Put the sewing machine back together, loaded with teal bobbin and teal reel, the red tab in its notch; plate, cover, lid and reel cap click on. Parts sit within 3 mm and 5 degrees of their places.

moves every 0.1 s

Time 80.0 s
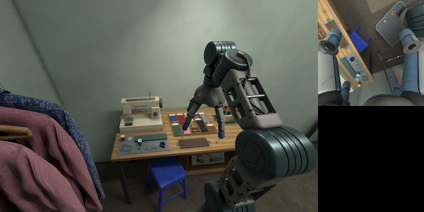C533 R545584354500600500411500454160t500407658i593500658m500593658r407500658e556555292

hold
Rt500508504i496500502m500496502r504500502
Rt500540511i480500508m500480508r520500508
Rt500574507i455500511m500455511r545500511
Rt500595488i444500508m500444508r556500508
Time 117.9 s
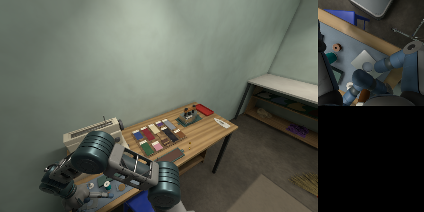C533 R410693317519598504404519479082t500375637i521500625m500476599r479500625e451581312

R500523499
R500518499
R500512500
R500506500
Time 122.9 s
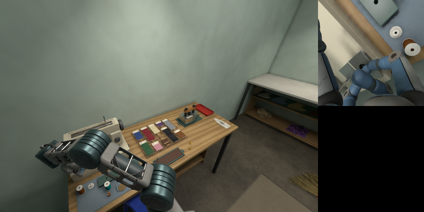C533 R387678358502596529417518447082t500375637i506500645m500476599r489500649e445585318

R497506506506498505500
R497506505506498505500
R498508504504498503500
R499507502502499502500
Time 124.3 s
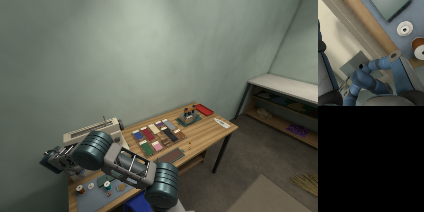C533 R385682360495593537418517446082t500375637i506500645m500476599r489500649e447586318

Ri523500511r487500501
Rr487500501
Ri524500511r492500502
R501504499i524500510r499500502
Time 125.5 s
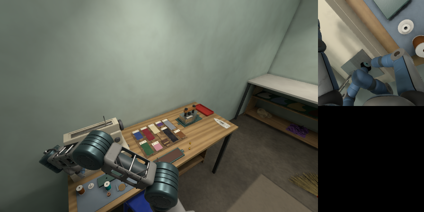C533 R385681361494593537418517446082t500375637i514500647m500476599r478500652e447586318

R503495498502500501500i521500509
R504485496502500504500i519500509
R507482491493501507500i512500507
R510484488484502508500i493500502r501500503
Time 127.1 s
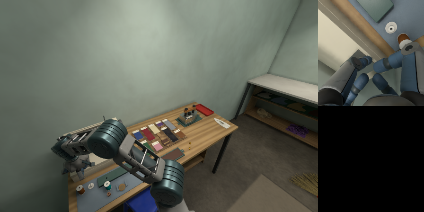C533 R388674356485596523416500446008t500490662i519500627m500517624r481500627e459578322

Rt500506497
hold
hold
Rt500484500m500491503r509500503
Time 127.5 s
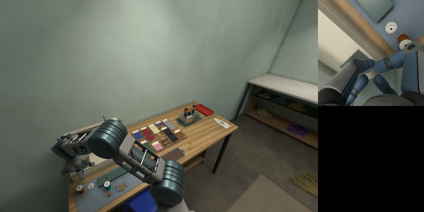C533 R388674356485596523416500446002t500499658i521500624m500521624r480500624e459578322

Rt500484500
Rt500484499m500491503r509500503
Rt500486500m500490502r511500499
Rm500492502r511500496
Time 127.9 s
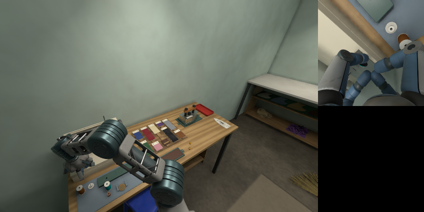C533 R388674356485596523416500446014t500477657i521500624m500510630r490500629e459578322

Rm500494504r512500494
Rm500497505r513500491
Rm500498505r513500489
Rm500499505r514500487
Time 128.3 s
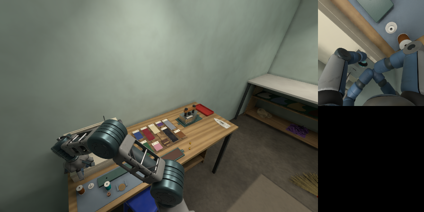C533 R388674356485596523416500446020t500474658i521500624m500513639r498500626e459578322

Rm500499505r513500487
Rm500502506r511500489
Rm500504507r511500490
R499500502m500505507r510500490
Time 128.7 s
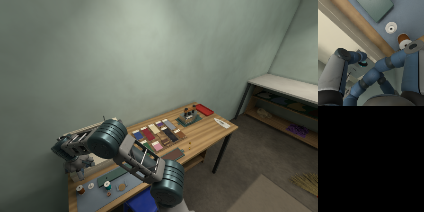C533 R388674356485596523416500446021t500474658i524500626m500514646r509500617e459578322

R494499510m500506507r510500488
R489499519501500501500m500506506r510500488
R485499523502500501500m500507506r509500489
R486498522502500501500m500507506r506500491
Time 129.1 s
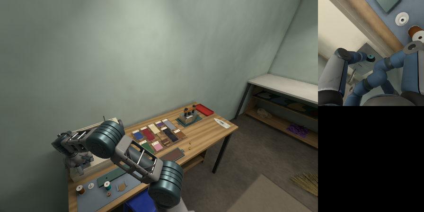C533 R383673364484596525416500446028t500474658i521500625m500521654r521500602e455581325

R491498514m500506505
R497499506501500501500
hold
hold
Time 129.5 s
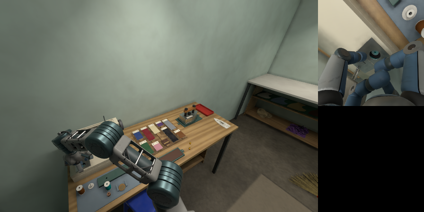C533 R382673367483595526416500446033t500474658i521500625m500526657r523500598e454582326

R500508499
R500515499
R500515499
R501510500
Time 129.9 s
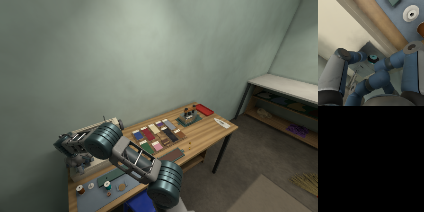C533 R382678366483595526416500446033t500474658i521500625m500526658r523500598e453584326

R501507500
R501508500
R500511500
R501514500t500499500
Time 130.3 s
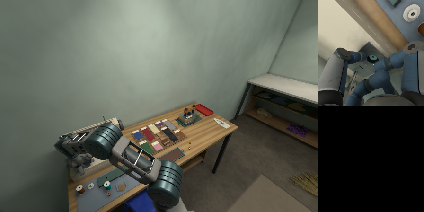C533 R381678367483595526416500446033t500474657i521500625m500526657r523500598e452585327

R501514500
Rt500499501m500501501
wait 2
R501502500
R501492500
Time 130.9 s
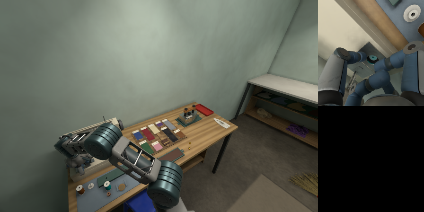C533 R382678366483595526416500446033t500474657i521500625m500526657r523500598e452584326

R501491500t500500501
Rt500501500
Rm500499500
R499500500
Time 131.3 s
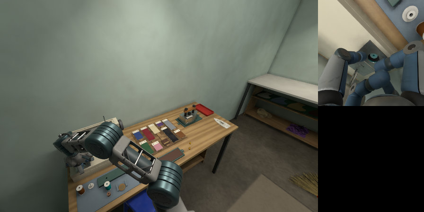C533 R382676366483595526416500446034t500474658i521500625m500527658r523500598e453583326

hold
hold
Rt500496500m500496500
Rt500473500m500483495
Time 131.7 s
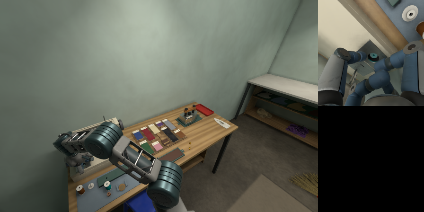C533 R382676366483595526416500446033t500473658i521500625m500525658r523500598e453583326

Rt500466502m500477490
Rt500465499m500478488
Rm500480488
Rm500486491
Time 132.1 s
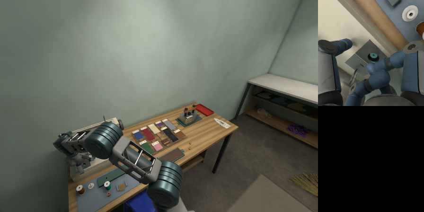C533 R382676366483595526416500446047t500432658i521500625m500497645r523500598e453583326

hold
Rt500499500
Rt500499500
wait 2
R503489497501497499500
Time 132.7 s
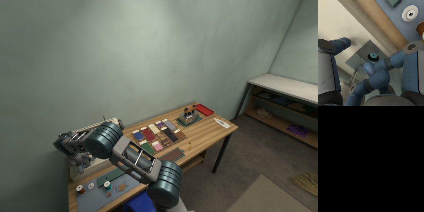C533 R382676366483595526416500446043t500430657i521500625m500492641r523500598e453583326

R506479493501493498500
R513476486503485495500
R519482480504478493500
R525487476505474491500
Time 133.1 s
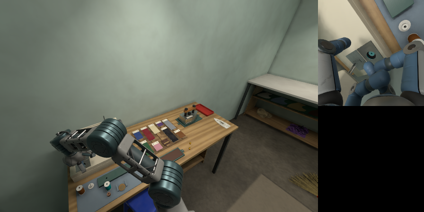C533 R387668361484595526429507430043t500430657i521500625m500492641r523500598e459576322

R531491476505474491500
R540501477505474491500
R548510478505475491500
R552515479504476491500
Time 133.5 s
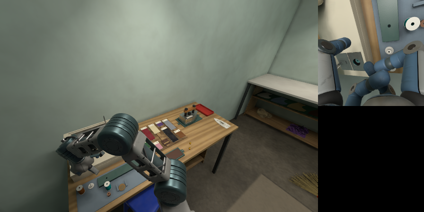C533 R403668351485595528462521410043t500430657i521500625m500492641r523500598e472568318

R553517479504477491500
R553518480504477491500
R553518480503477491500
R553518480503478491500
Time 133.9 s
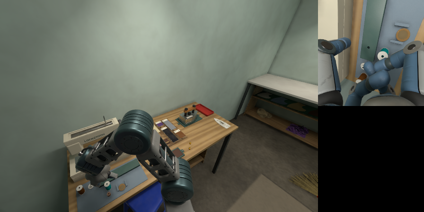C533 R426675342487595529498529404043t500430657i521500625m500492641r523500598e484563315

R552519481503478492500
R547523482503480492500
R540528485502483493500
R525531491501489495500
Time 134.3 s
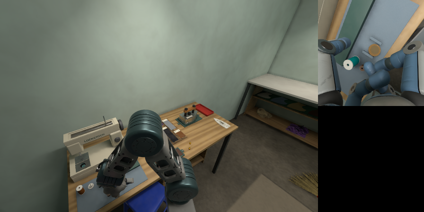C533 R446685335488595530529532410043t500430657i521500625m500492641r523500598e489561312

R512529496
R503518499500499499500
hold
hold
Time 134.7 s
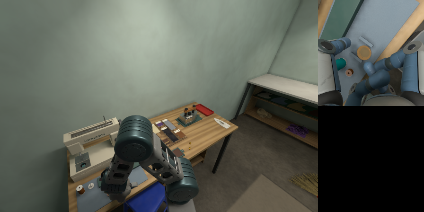C533 R449693334489595530534532411043t500430657i521500625m500492641r523500598e483565311

hold
R500510499
R500519499
R500519499
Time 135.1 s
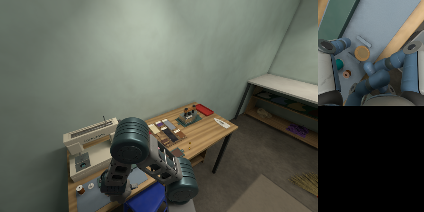C533 R449697334489595530534532411043t500430657i521500625m500492641r523500598e479567310

R500512499
R500506499
hold
hold
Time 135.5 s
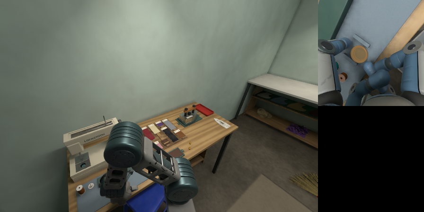C533 R449700333489595530534532411043t500430657i521500625m500492641r523500598e476570310

hold
Rt500513500
Rt500515500
hold
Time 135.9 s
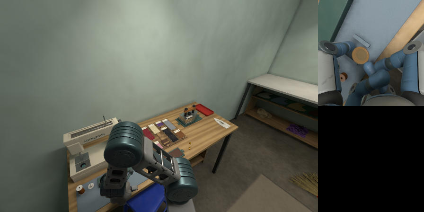C533 R449700333489595530534532411031t500442658i521500625m500492641r523500598e476570310

hold
Rt500504500
Rt500505500m500499500
Rt500506500
Rt500506499m500498500
Rt500506499
Rm500497499
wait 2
R500490500
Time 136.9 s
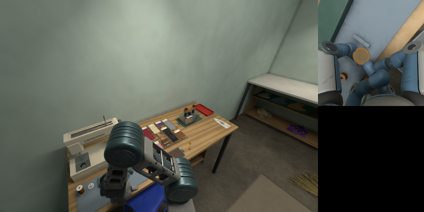C533 R449700333489595530533532411028t500444657i521500625m500491642r523500598e476570310

R498479501500501500500
R490467503500504500500
R478461506499508500500
R461466509499513500500e510500507
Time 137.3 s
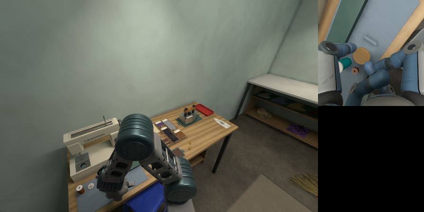C533 R445687334490595530528531409029t500445657i521500625m500492643r523500598e485563311

R448476512499518499500
R442483514499521499500
R438487515499522500500
R439488515500522500500
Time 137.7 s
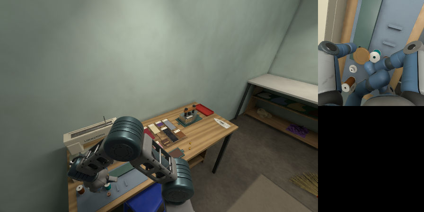C533 R422679340500596529502529404029t500445657i521500625m500492643r523500598e474568313

R441487515501521501500
R440489516501520501500
R440491518502519500500
R444498524502515500500
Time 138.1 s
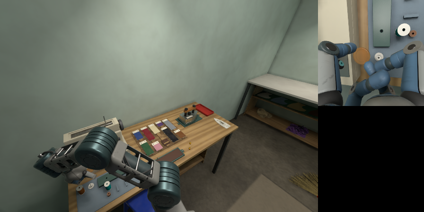C533 R396674347510595529473530409029t500445657i521500625m500492644r523500598e450580313

R450506528502510501500
R463510529502505501500
R475510524
R487506515501500501500
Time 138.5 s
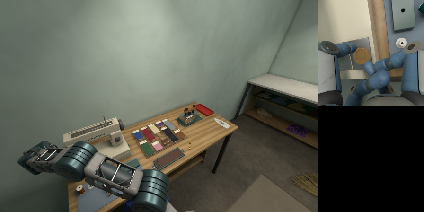C533 R380678358513595528464531412029t500445657i521500625m500492644r523500598e432596313

hold
hold
R500500500
hold
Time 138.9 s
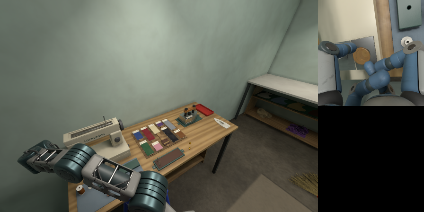C533 R379678359512595529464531412029t500445657i521500625m500492644r523500598e431597314

hold
R499505500499499501500
R498510500497499502500
R499510500497500502500
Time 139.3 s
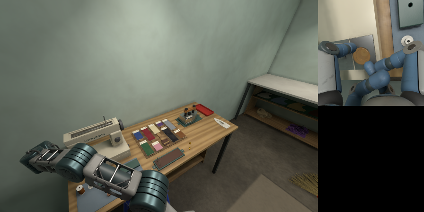C533 R379680359511595528464530412029t500445657i521500625m500492644r523500598e432598315

R499506500
R499503500
hold
hold
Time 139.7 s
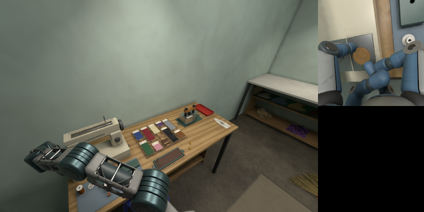C533 R378682359510596526464528411028t500445657i521500625m500492643r523500598e433598316

hold
Rt500475500m500498496
Rt500470500m500498494
Rt500469497
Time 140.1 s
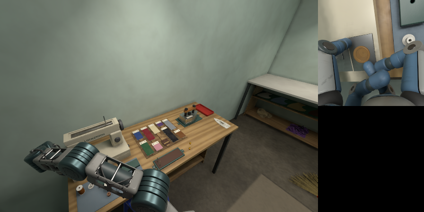C533 R378682359510596526464528411047t500425658i521500625m500490640r523500598e433598316

Rt500480497m500501500
Rt500492500m500501503
Rt500500501
Rt500504502
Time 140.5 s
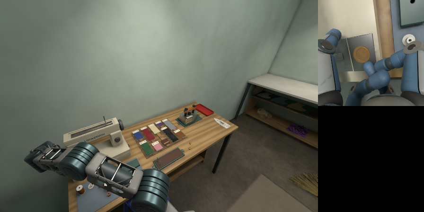C533 R378682359510596526464528411064t500408657i521500625m500491641r523500598e433598316

Rt500503501
hold
hold
R500490497498500501500
R498482493494500502500
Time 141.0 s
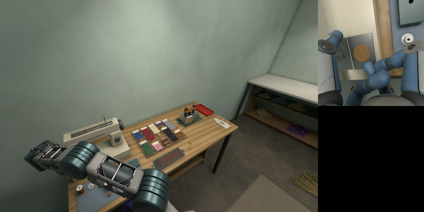C533 R378680358509597524464526410062t500410658i521500625m500491641r523500598e433597316

R495482487488500505500e516492515
R493486483484500507500e522496524
R493488481482500507500
R493489480481500507500
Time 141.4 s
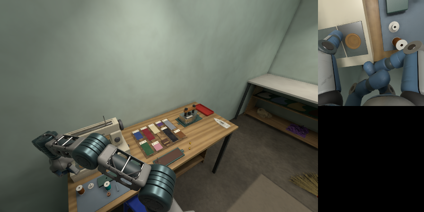C533 R374674350501600503462503407062t500410658i521500625m500491641r523500598e440595324

R495495482483500506500
R498500488487500505500
R499505493492500503500
R499508496
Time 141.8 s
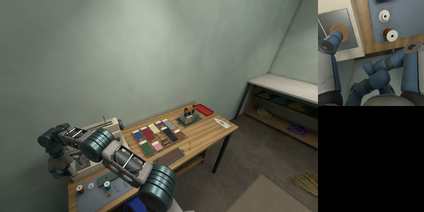C533 R373674345495599488463487408062t500410658i521500625m500491641r523500598e443595331

R500510499
R501509500
Rt500502500
R501508501t500503501
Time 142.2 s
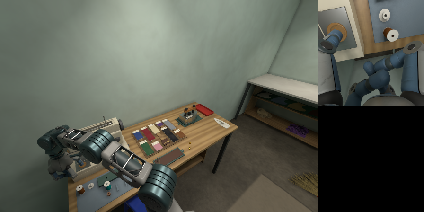C533 R373675345496599490462489408063t500409657i521500625m500491641r523500598e442596331

Rt500504501
Rt500505502
R502507501t500506503
R502510501
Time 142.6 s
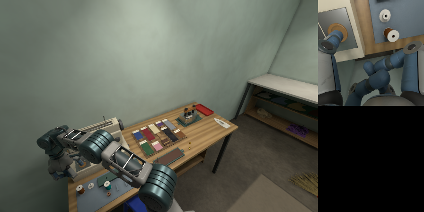C533 R373675345496599491462490408061t500411658i521500625m500491641r523500598e442596330

R501514500t500506503
R501515500
Rt500505502
hold
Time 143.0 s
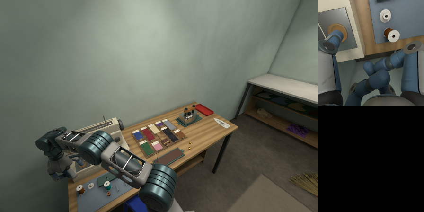C533 R372676345496600492462492408062t500410658i521500625m500491641r523500598e441596330

Rt500506501
R502510501t500506500
R502498501
R504484499495501502500
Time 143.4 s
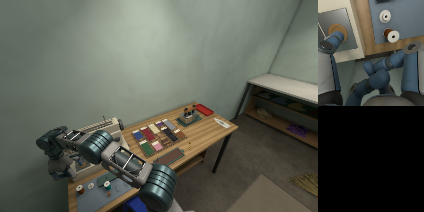C533 R373675345496599491462490408057t500415658i521500625m500491641r523500598e442596329

R512470486501507502500t500503501e518464490
R525466476509514500500t500497500e529449471
R538478481515518500500t500495500
R546494498517520500500
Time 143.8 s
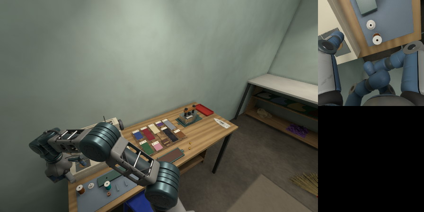C533 R385665339494600506444502417060t500412658i521500625m500491641r523500598e453579321

R549508520515518501500
R547517533513515501500
R545521539512513502500
R544522539512513502500
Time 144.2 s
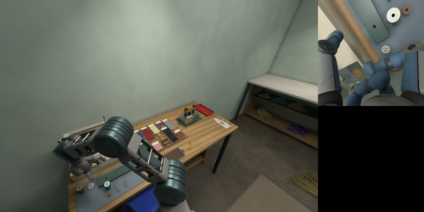C533 R404672352495597526427514433061t500411658i521500625m500491641r523500598e466572319

R545521539511513503500
R544523538511512504500
R540527536511511504500
R535531530509509503500
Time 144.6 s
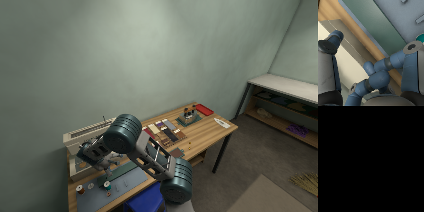C533 R422682369495591541416518449061t500411658i521500625m500491641r523500598e471572323

R522533519506506502500
R510531509503503501500
R502519502
hold
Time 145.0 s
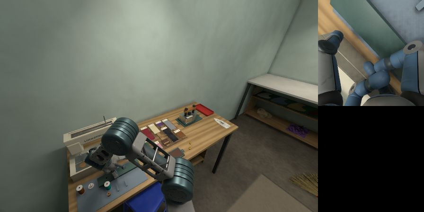C533 R426693373496589545414519453061t500411658i521500625m500491641r523500598e468578325

R501500500
hold
R500502500
R500508499e497507501
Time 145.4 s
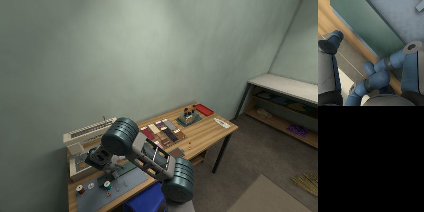C533 R426693373496589545414519453061t500411658i521500625m500491641r523500598e468578325

R500515498500501500500e494513501
R503516496497504498500
R506513494493507496500
R509507491490511496500
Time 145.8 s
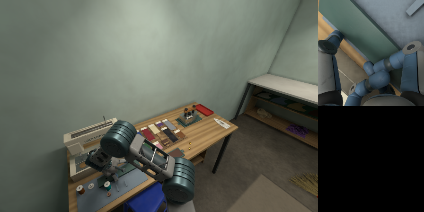C533 R428699371502592539411520459061t500411658i519500623m500491641r523500598e466583327

R513504489490515495500
R515502489492518496500t500500499
R514501490495517498500
R509501493497511499500
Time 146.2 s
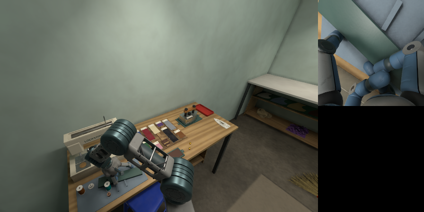C533 R434700366514595527405520478061t500411657i520500623m500491641r523500598e465582329

hold
R501500500t500499500
Rt500498501
R500499500
R500491502500502501500
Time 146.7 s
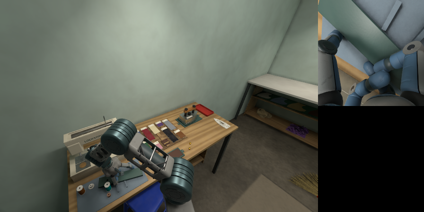C533 R434700366515595526404520480062t500410658i520500623m500491641r523500598e465582329

R500483504499506502500t500501500
R501484504498514504500
R501491503497520506500
R501497502497515504500
